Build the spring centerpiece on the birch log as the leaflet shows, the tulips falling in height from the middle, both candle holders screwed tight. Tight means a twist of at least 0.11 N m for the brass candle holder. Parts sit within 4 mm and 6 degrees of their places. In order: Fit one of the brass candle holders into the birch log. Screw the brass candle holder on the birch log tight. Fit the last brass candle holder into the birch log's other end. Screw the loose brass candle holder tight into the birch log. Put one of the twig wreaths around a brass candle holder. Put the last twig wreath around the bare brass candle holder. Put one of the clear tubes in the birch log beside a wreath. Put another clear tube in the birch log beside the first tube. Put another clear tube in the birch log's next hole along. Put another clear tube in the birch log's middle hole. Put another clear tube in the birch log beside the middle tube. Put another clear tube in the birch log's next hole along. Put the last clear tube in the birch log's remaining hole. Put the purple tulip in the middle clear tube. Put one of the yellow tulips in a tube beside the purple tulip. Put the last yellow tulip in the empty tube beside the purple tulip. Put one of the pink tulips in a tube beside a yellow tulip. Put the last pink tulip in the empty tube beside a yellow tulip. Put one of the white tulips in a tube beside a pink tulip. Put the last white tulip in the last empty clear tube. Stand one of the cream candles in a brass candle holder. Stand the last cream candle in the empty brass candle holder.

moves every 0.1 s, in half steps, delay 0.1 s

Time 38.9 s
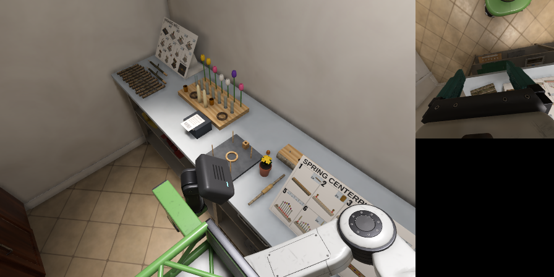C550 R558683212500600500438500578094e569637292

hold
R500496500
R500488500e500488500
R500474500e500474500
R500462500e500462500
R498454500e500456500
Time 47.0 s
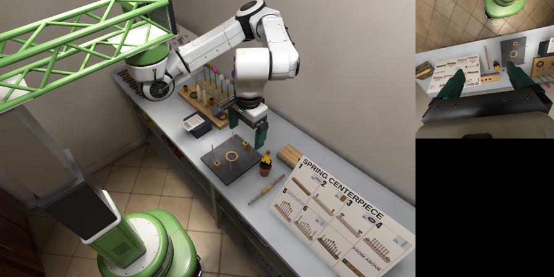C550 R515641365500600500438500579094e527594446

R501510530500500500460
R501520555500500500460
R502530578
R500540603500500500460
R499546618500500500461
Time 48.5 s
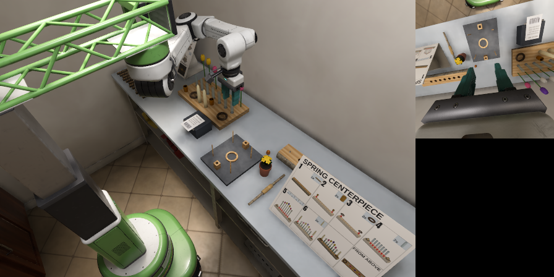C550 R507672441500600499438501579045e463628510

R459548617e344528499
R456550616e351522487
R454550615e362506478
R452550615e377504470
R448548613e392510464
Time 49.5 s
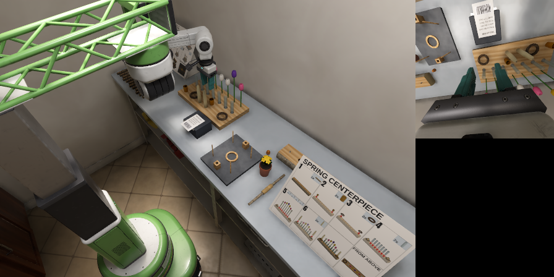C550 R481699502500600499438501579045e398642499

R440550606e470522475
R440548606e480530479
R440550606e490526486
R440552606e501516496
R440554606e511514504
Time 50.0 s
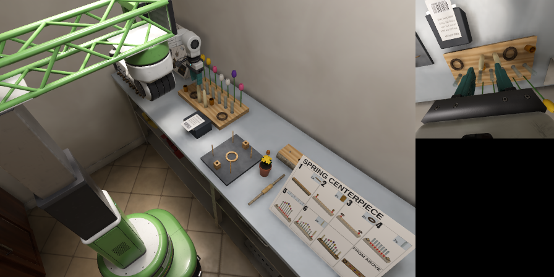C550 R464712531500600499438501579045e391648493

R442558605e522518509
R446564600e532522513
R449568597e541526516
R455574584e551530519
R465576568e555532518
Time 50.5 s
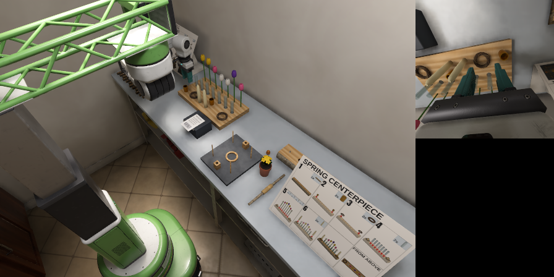C550 R449727555500600499438501579045e398654495

R479566544e547528511
R492550523
R501530509
R503514503
hold
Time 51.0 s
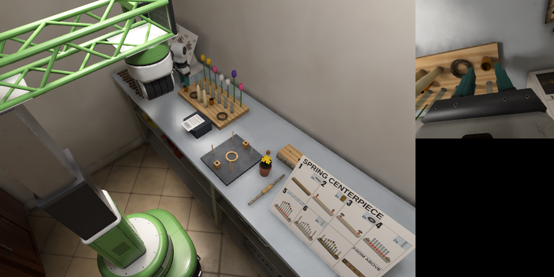C550 R442744568500600499438501579045e408660498

hold
hold
hold
hold
R497508501
R495520503
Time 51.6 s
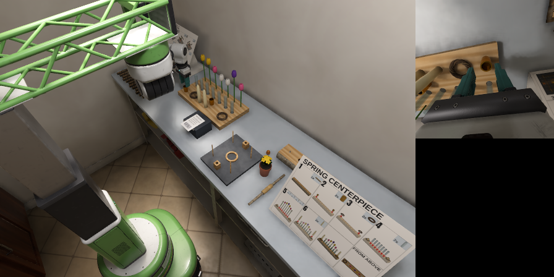C550 R442745569500600500438500579045e409660498

R495536503
R497544501
R498536499
R500518500
hold
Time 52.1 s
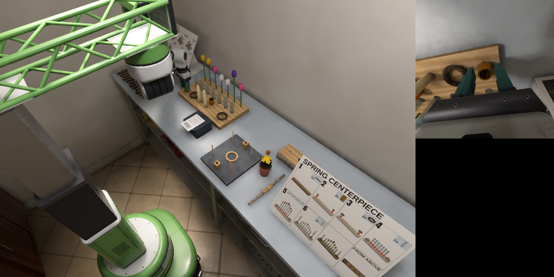C550 R442754569500600499438501579045e413665498

hold
R501500498502500501479
hold
hold
hold
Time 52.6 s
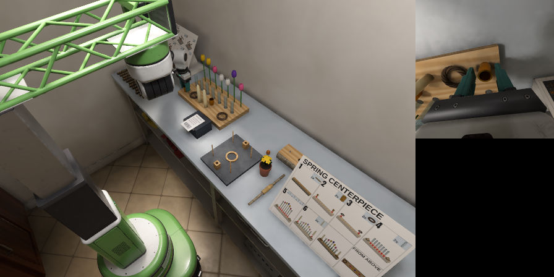C550 R442754569500600500438500579045e413665497

hold
hold
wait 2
R500492500500500500492
R500482500500498500500
R500464500500496500500
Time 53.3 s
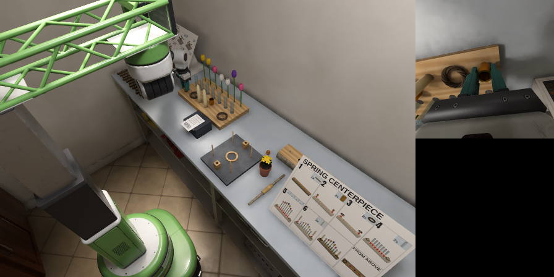C550 R442754569500600500438500579029e413665497

R505442497500494500500
R513412487500488500500e457456503
R525392475498484499500e450446498
R542390455498480499500e454450498
R562400438498476499500e467460498
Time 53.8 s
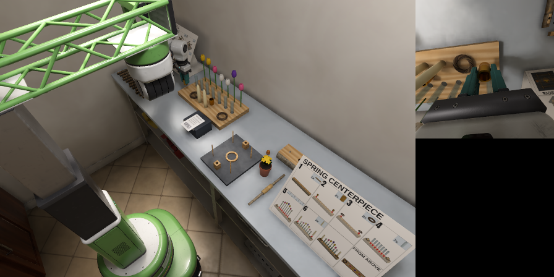C550 R444736566500600501432499573029e404656497

R578420423498474499500e478472497
R588440413498472499500e493482502
R594460407498470499500e505496504
R597474403498468499500e520506509
R600486402498466499500e532514513
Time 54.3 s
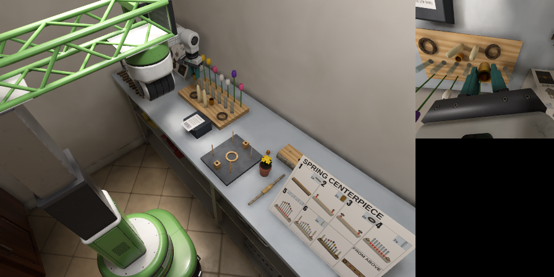C550 R464717546500600501416499554029e399650497

R602494401498466499500e543518516
R602498401500466500500e553524518
R600500400500464500500e563526519
R600500402498464499500e572524519
R600498402498464499500
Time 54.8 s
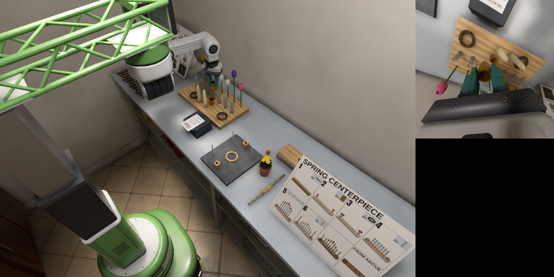C550 R491715520499600501403499525029e411655501

R600498402500462500500
R598500402500462500500e596530509
R598500402501462498500e602526504
R597498404501464498500e608524498
R598498402498464499500e615524489
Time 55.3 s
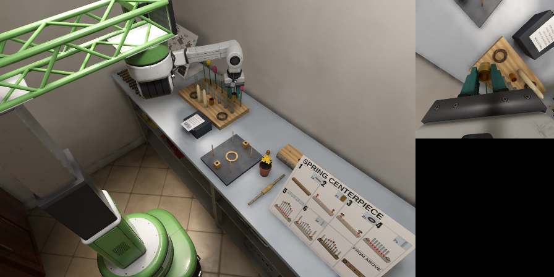C550 R517715494500600500400500491029e436662504

R600500402498464499500e620522481
R597500404500466500500e620518474
R597498404501468498500e619512465
R597502404501468498500e617510457
R598508402501470498500e616508448
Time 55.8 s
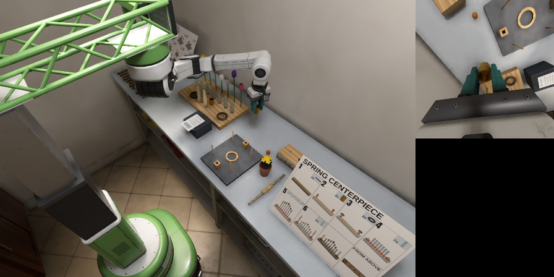C550 R543715469499600500408499460029e468667499

R597516404501472498500e610508440
R596526407501474498500e602506433
R590546412501478498500e592510425
R584564418499480497500e578516423
R565580437499484497500e554522432
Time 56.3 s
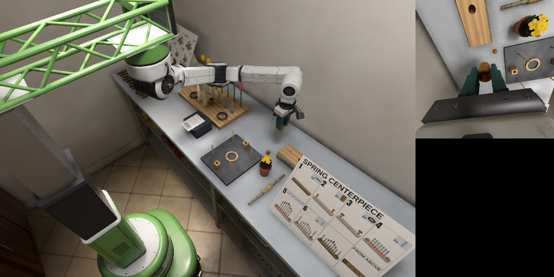C550 R567720446499600500420499440029e496669482

R546588456501490498500e536526440
R526578477e516524459
R511558491e504518476
R504534501
R501516503
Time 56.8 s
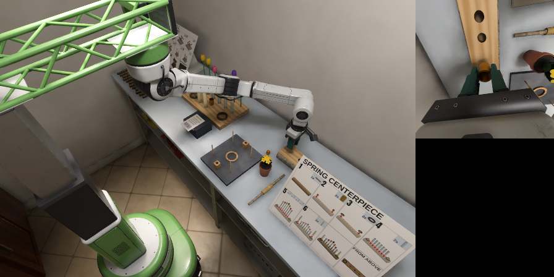C550 R580742432499600500426500433029e506675467

R499504502
hold
hold
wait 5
R499498502
hold
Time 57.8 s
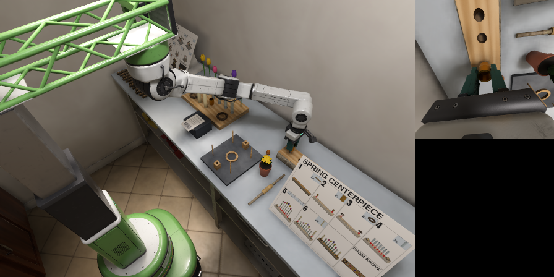C550 R580744432500600500426500433029e505675467

R500498500
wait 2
R498502499
R496506499500498500500
R496512499
R498514499
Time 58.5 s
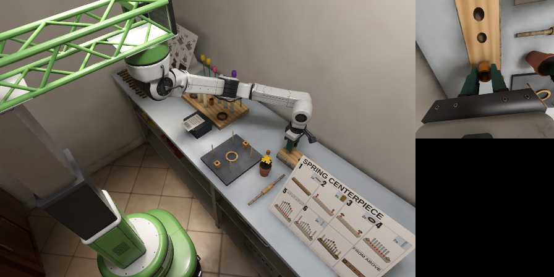C550 R580745433500600500426500432029e505676467

R500514500
R500512500
R500508500
R501506498
hold
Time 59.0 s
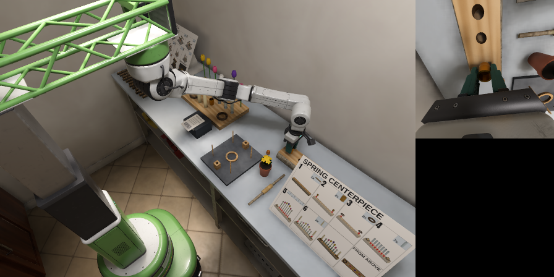C550 R579748433500600500427500432029e505677466

hold
R500500500498524499500
R500500500498550499500
R500500500500578500500e508484509
R501500498500598500500
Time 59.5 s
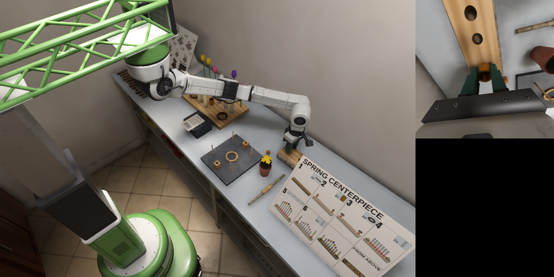C550 R579749433500600500416500446029e505677466

R501500498500608500500
R499500497500610500500e508482509
R499500497500610500500
R498500499500610500500
R499500497500610500500e509482505
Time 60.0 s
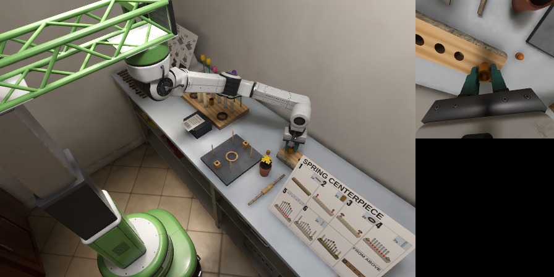C550 R579749433500600500408500538029e507672468

R499500497500612500500
R499500497500612500500
R498500499500610500500e509484503
R498500499500610500500
R498500499500612500500
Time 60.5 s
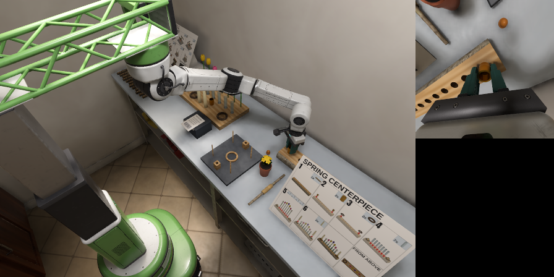C550 R579749433500600500484500599029e509668470

R498500499500612500500e508486503
R498500499500610500500
R498500499500610500500
R498500499500610500500e506488502
R498500499500612500500
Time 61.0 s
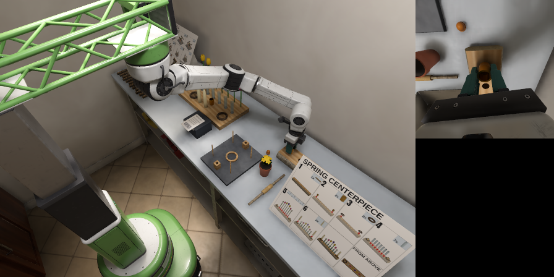C550 R579749432500600500569500573029e510665470

R498500499500612500500
R498500499500610500500e506488502
R498500499500610500500
R500500500500612500500
R500500500500608500500e504490501
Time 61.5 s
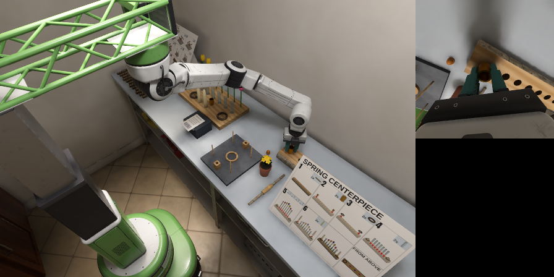C550 R579749432500600500595500470029e512661471

R500500500500588500500
R500500500500564500510
R500500500500534500508
hold
hold
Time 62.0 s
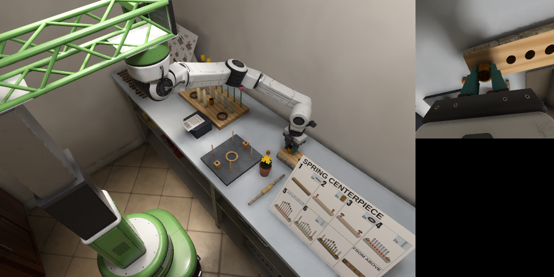C550 R579749432500600500554500416029e513660471

hold
hold
R500500500500496500500
R500500500500478500500
R500498500500454500500
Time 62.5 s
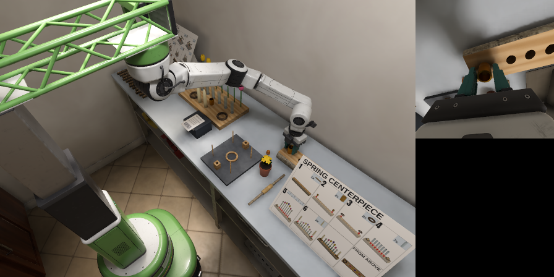C550 R579749432500600500554500416037e513660470

R500498500501424498500e497500503
R498500499500402500500
R500500500500392500500
R500500500500390500500e496508499
R499500502500390500500
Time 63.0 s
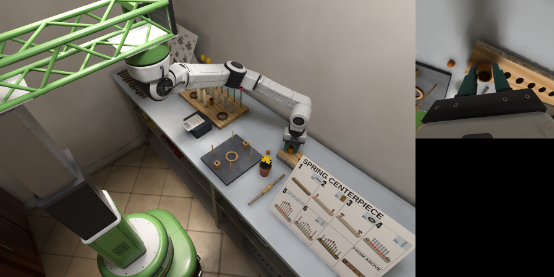C550 R579749432500600500598500482037e512662471

R499500502500388500500
R498500499500388500500e496510499
R499498497500390500500
R501498498500390500500
R500500500500390500500e497510497
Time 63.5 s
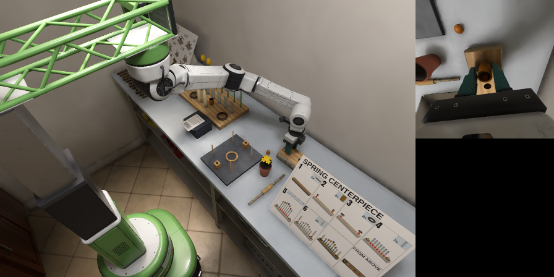C550 R579749432500600500567500574037e510665470

R500500500499390502500
R500500500500390500500
R498500499500388500500e495512496
R498498499500388500500
R500498500500390500500
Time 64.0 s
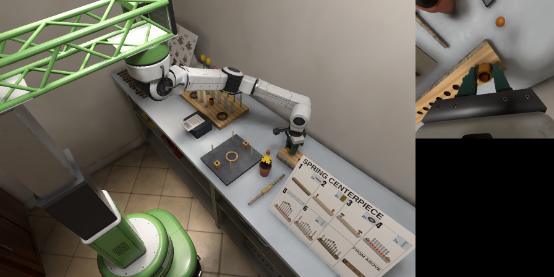C550 R579749433500600500482500598037e509668469

R500500500500390500500e495516496
R500500500500390500500
R500500500500390500500
R498498499500390500500e494514494
R498500499500388500500
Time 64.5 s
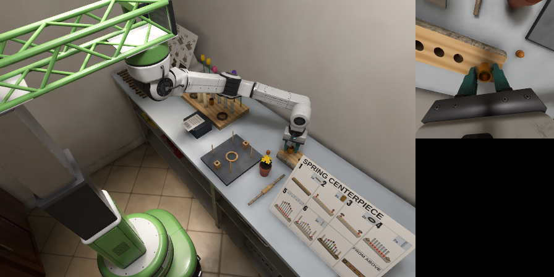C550 R579749433500600500404500526037e507673468

R500500500500388500500
R500500500500394500500e494516494
R501498498500412500500
R500500500500436500500
R498500499500466500500
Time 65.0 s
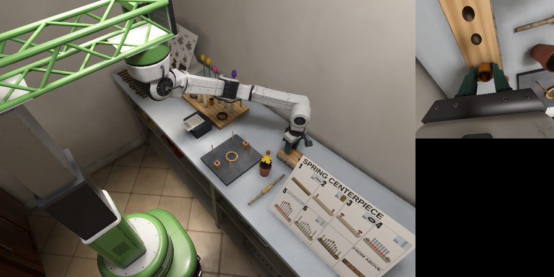C550 R579749432500600499420499440037e505676466

R500498500
hold
R500500500500500500487
R500500500
hold
hold
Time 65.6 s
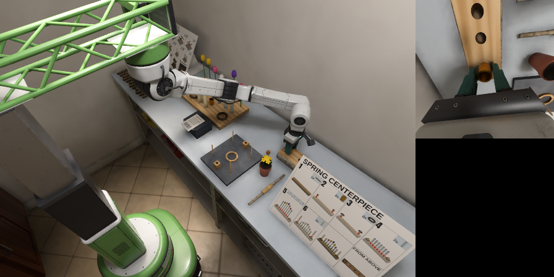C550 R579749433500600500426499432037e504678466

hold
R500498500500500500492
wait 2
R500498500500522500500
R500498500500550500500e506488506
R500498500500578500500
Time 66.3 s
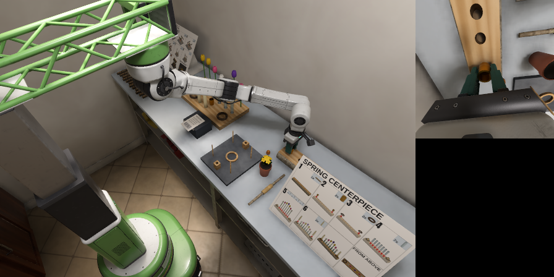C550 R579749433500600500423500437028e505677466

R500498500500598500500
R498498499500608500500e508480509
R498498499500610500500
R498498499500610500500
R498498499500612500500e508482507
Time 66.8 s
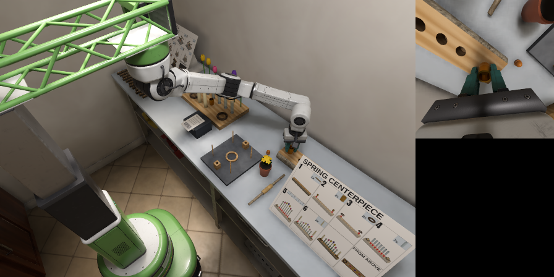C550 R579749433500600500400500509028e507673468

R498500499500612500500
R498500499500610500500
R498500499500610500500e507482504
R498500499500612500500
R498500499500612500500
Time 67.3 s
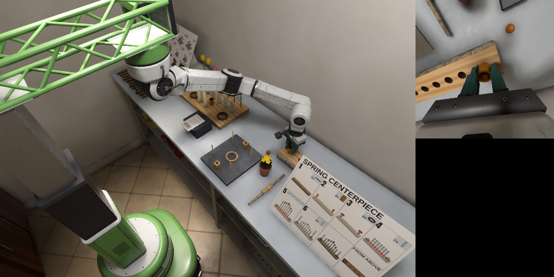C550 R579749433500600500464500593028e509669469

R498500499500610500500e507486504
R498500499500610500500
R498500499500610500500
R498500499500610500500e505486504
R498500499500612500500
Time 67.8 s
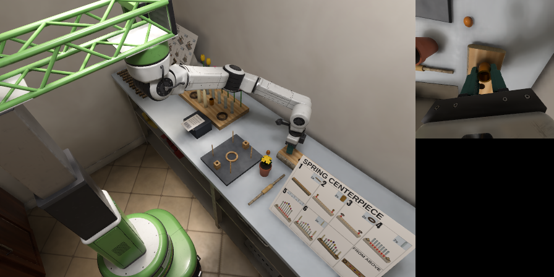C550 R579749432500600500561500579028e510665470

R498500499500612500500
R498500499500610500500e506488502
R498500499500610500500
R500500500500612500500
R500500500500612500500e504490501
